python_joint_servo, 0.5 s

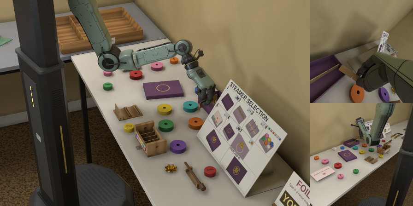R joints 43 14 95 -27 -80 42, 450 -448 115, 0 -4 -100, 6 -100 4, 0, tips 20 46 148, 32 63 150, 8 63 150, -13 51 67. Torso joints 736. Base. Camera -875 -1869 1390, 49 67 -55, 80 -59 0
arm.servo_j([0.745, 0.241, 1.662, -0.465, -1.395, 0.726])
arm.gripper.move(0.000)
arm.move_thumb(0.020, 0.046, 0.148)
arm.move_index(0.032, 0.063, 0.150)
arm.move_middle(0.008, 0.063, 0.150)
arm.move_ring(-0.013, 0.051, 0.067)
torso.move(0.736)
base.move(0.000, 0.000, 0.000)

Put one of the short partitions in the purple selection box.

arm.servo_j([0.577, 0.446, 1.265, -0.649, -1.446, 1.186])
arm.move_thumb(0.022, 0.062, 0.142)
arm.move_index(0.029, 0.053, 0.146)
arm.move_middle(0.007, 0.056, 0.146)
arm.move_ring(-0.013, 0.051, 0.068)
